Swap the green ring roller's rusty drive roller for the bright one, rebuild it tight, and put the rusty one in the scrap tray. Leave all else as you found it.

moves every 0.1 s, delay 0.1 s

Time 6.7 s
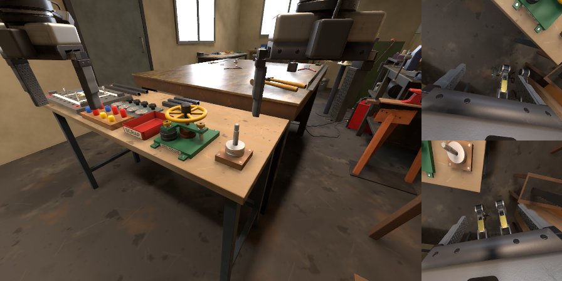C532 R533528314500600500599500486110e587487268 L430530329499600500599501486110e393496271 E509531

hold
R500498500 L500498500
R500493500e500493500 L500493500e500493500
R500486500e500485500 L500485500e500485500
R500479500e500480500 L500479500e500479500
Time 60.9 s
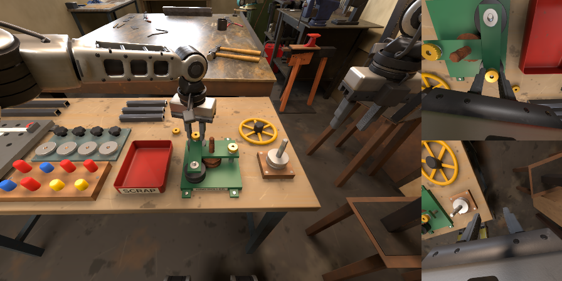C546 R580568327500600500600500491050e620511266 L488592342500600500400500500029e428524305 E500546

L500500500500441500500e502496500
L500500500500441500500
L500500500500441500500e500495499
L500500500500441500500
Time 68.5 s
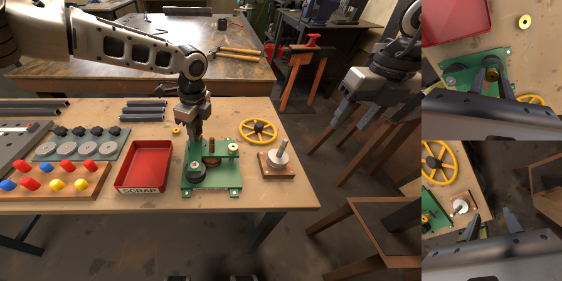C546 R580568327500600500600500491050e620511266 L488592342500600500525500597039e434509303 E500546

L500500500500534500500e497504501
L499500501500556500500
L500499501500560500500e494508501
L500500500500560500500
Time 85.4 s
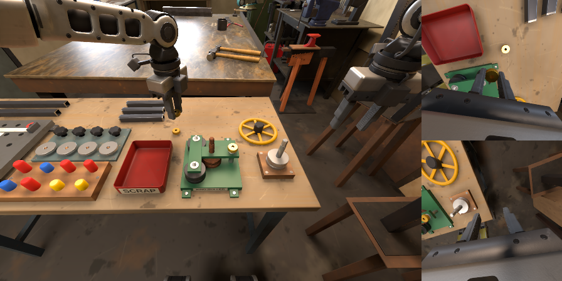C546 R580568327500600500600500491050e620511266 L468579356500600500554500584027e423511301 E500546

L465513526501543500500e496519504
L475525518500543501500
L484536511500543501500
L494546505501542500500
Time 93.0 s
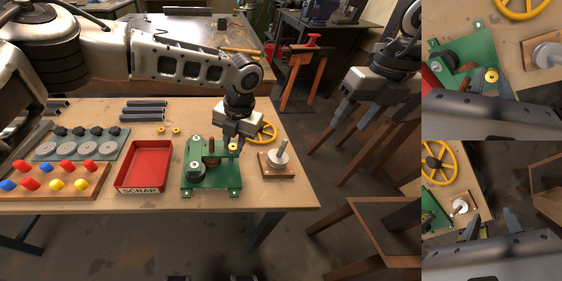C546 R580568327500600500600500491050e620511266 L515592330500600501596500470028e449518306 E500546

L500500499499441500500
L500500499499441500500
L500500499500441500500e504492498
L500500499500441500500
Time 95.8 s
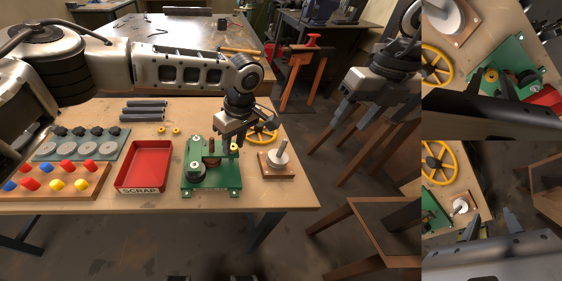C546 R580568327500600500600500491050e620511266 L515592330500600500408500461038e448525307 E500546

L500500500500559499500
L500500500500559500500e498503500
L500501500500559500500
L500500500500559500500e499502500
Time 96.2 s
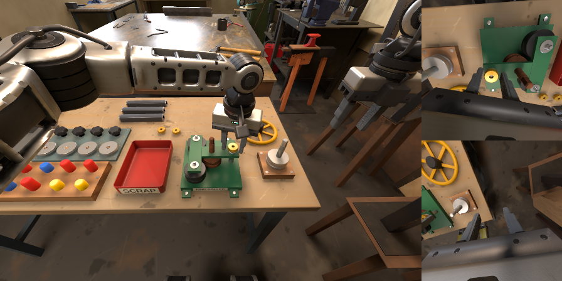C546 R580568327500600500600500491050e620511266 L516592330500600500411500546038e448527307 E500546

L500500500500555500500
L500500500500535500500
hold
hold
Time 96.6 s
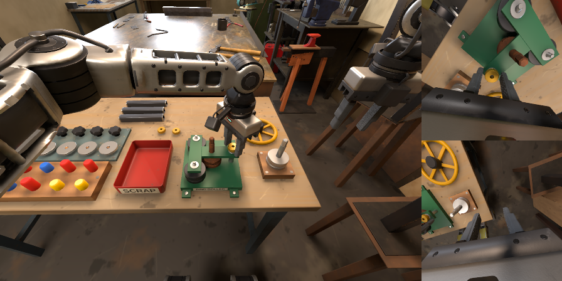C546 R580568327500600500600500491050e620511266 L515592330500600500447500585038e447528307 E500546

hold
L500500500500475500478e501497500
L500500500500450500500
L500499500500441500500e501496500
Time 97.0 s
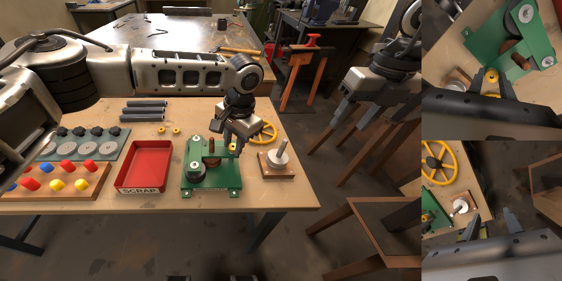C546 R580568327500600500600500491050e620511266 L515592330500600500420500561028e447527307 E500546

L500500500500440500500
L500500500500439500500e500493499
L500499500500439500500
L500499500500440500500
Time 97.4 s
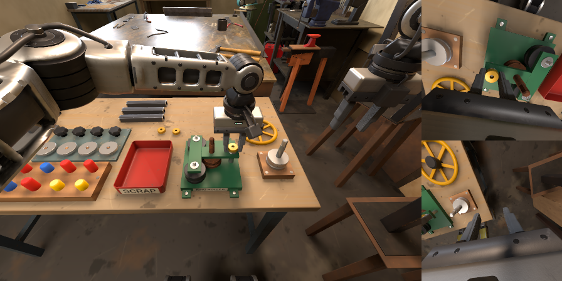C546 R580568327500600500600500491050e620511266 L515592330500600500403500476028e448525307 E500546

L500499500500440500500
L500499500500440500500e501493499
L499500500500439500500
L499500500500439500500
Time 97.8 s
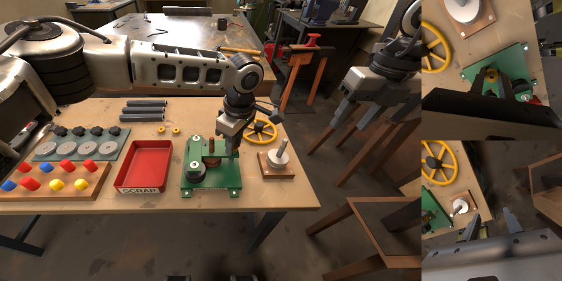C546 R580568327500600500600500491050e620511266 L516592330500600500458500409028e448523307 E500546

L499499500500440500500e502495500
L499499500499440500500
L499499500499439500500e503492499
L499499500499439500500
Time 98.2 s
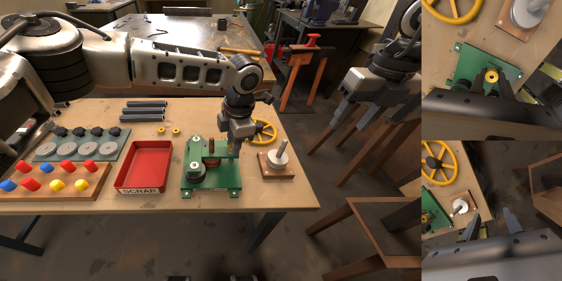C546 R580568327500600500600500491050e620511266 L516592330500600500545500411028e449521306 E500546

L499499499499440500500
L500499499499440500500e502491498
L500499499499440500500
L500499499499440500500
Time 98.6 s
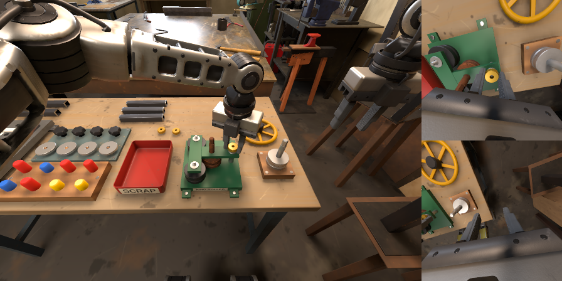C546 R580568327500600500600500491050e620511266 L515592330500600500598500479028e450518306 E500546

L500499499500439500500e503492498
L500499499500439500500
L500499499500440500500e504489497
L500499499500440500500
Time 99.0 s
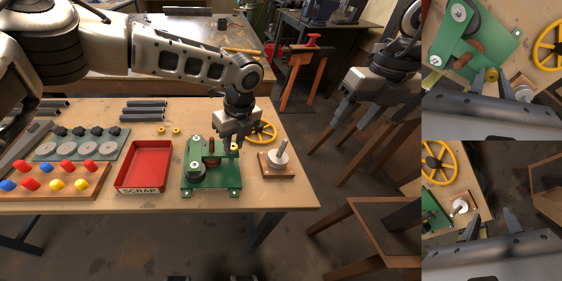C546 R580568327500600500600500491050e620511266 L515592330500600500577500564028e451514305 E500546

L500499499500448500510
L500499499500489500500e501497499
L500500500500534500500
L500500501500556500500
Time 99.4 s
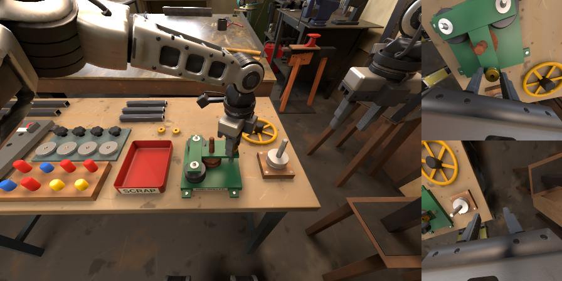C546 R580568327500600500600500491050e620511266 L516592330500600500564500577038e452513305 E500546

L499501501500560500500e496510503
L500500500500561500500
L500500500500561500500e498507502
L500500501500560500500
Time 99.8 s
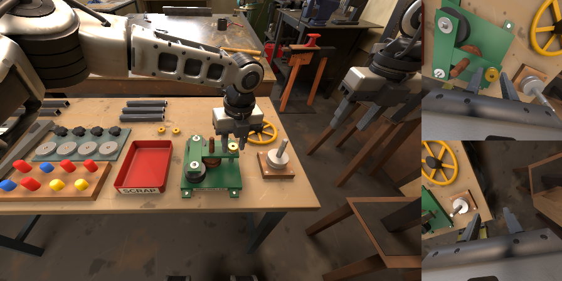C546 R580568327500600500600500491050e620511266 L515592330500600500600500498038e450517306 E500546

L500500500500560500500
L500500500500560500500e498506501
L500501500500560500500
L500500500500560500500e500505501
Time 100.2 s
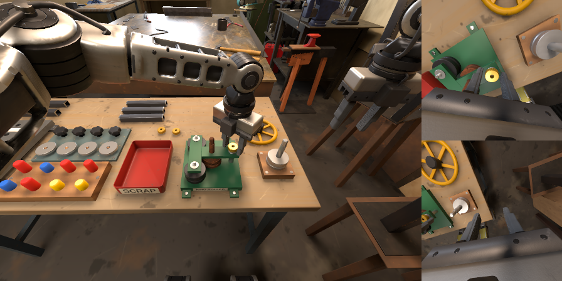C546 R580568327500600500600500491050e620511266 L515592330500600500561500421038e449521306 E500546

L500500500500561500500
L500500500500561500500e499506501
L500500500500560500500
L500500500501560500500e497503500
